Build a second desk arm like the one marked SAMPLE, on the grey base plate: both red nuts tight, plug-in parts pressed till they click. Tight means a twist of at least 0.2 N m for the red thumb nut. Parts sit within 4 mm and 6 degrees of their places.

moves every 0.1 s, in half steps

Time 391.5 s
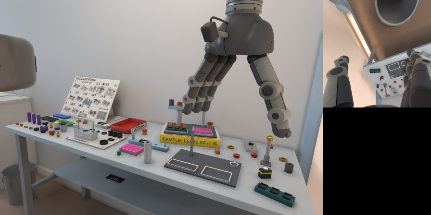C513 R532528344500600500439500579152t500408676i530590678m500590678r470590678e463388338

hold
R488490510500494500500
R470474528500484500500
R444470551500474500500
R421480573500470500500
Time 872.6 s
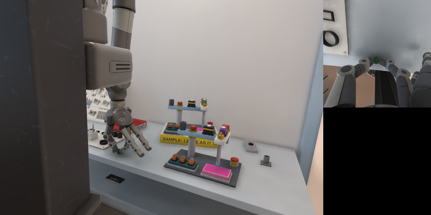C513 R456593446502600499593497463010t500480675i530620661m500513678r470618663e460425447

R500448500t500520491i500492506m500469484r500494505
R500474498i500492506r500496503
R500496500i500492505r500498501
Ri500492505r500498501
Ri500492505r500498501
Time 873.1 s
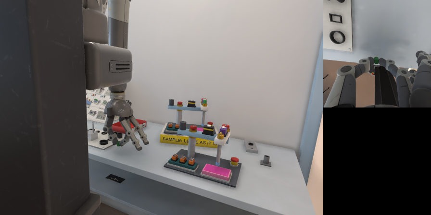C513 R456586446503600499593497463009t500480675i530609668m500513677r470609670e456418443

R508486497i500492505r500496503
R521464494i500492505r500495503
R546446486i500493504r500496502
R575438477r500500499
R592440472r500499500
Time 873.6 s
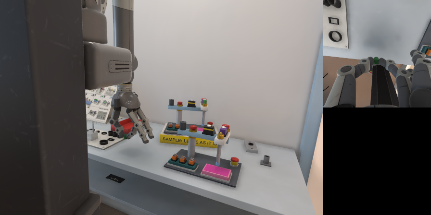C513 R466575443503600499593497463009t500480675i530598675m500513677r470603673e460408435

R598444469r500496502
R598446467i500499500r500493503
R599446464
R599448464i500499500r500495502
R599450462500502498500i500498500r500497501
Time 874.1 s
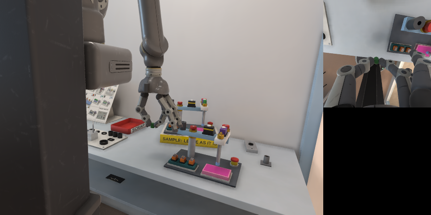C513 R494560434502600499593497463009t500481675i530596676m500513677r470597675e472395418

R599450462
R599452460e525478449
R600454458e526482453
R602454458e523486459
R600458458e524492465
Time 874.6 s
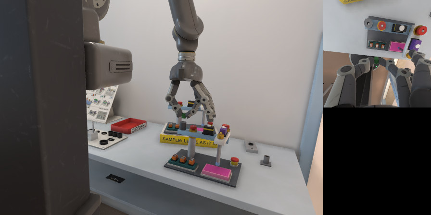C513 R522546422503600500592497462009t500481675i530594676m500513677r470595676e479389403

R601464454e530498472
R600482454e542508483
R598508454e560524494
R575536464498500498500e564534505
R538554483
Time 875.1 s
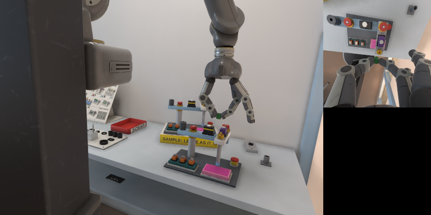C513 R548545410503600499592497462009t500481675i530594676m500513677r470595676e493393399

R510550496
R500532500
R498514500
R500504500
hold
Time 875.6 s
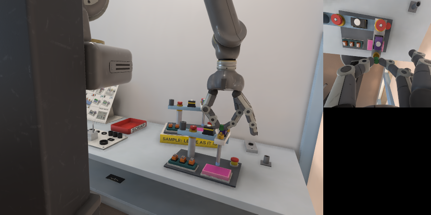C513 R550553410504600498592496462009t500481675i530594676m500513677r470595676e499398402

hold
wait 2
R500504500
R500508500
R500510500
R500510500
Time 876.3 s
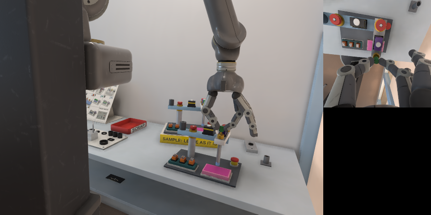C513 R550554410504600498592496462009t500481675i530594676m500513677r470595676e500399402

R500510500
R498510502
R498512502
R500512500502500500500
R500510498
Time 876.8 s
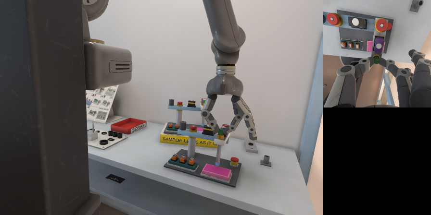C513 R550557410504600499592496462009t500481675i530594676m500513677r470595676e502400402

R500512498
R500500500
hold
hold
hold
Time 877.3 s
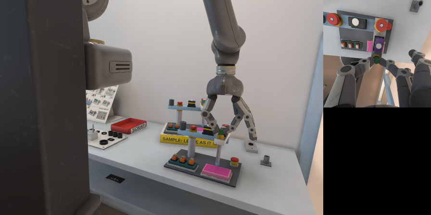C513 R550557410504600499592496462009t500481675i530594676m500513677r470595676e502400402

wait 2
Rt500515494m500475488
R500500498t500506498m500490496
R500498498t500499500m500501500
R500496500t500498500m500502500
R500490500t500497500m500503500
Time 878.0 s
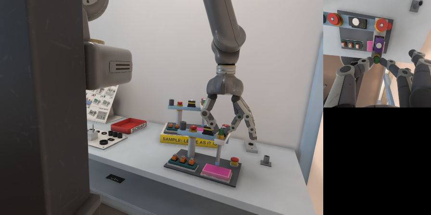C513 R550556410504600499592496462013t500479675i530594676m500516678r470595676e502400402

R500480500t500496500m500503500
R500466500t500493500i500513494m500508500r500513493
R500452500t500495500i500520489r500517491
R500436500t500498500i500517490r500521487
R498426498i500516489r500517488
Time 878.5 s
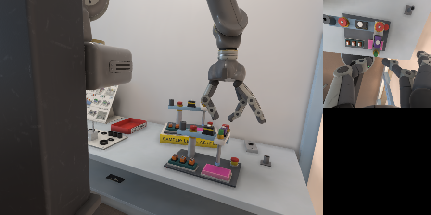C513 R550543410504600499592496462027t500473675i530612666m500524678r470613666e494393399

R498434500i500511492r500513490
R500450500i500509493r500507495
R502470500498500502500i500506495r500504497
R502486500r500502498
R500496502
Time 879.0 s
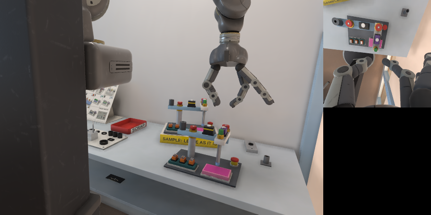C513 R550533410504600499592496462028t500473675i530624658m500524678r470623658e486388395

hold
R500500500
Rr500501500
hold
hold
hold
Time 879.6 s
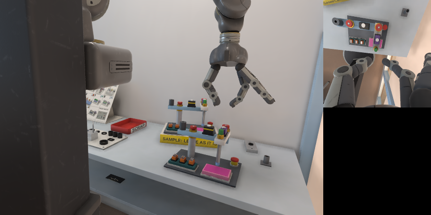C513 R550533410503600499592496462028t500473675i530624657m500524678r470625656e486388395

hold
hold
hold
hold
hold
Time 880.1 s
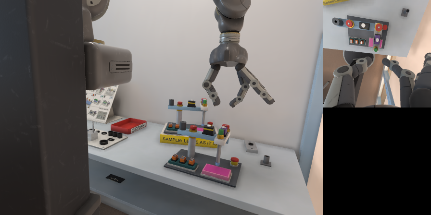C513 R550533410503600499592496462028t500473675i530624657m500524678r470625657e486388395

hold
hold
hold
hold
hold
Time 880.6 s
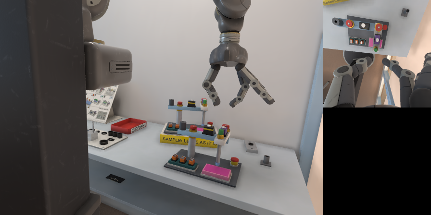C513 R550533410503600499592496462028t500473675i530624657m500524678r470625657e486388395

done
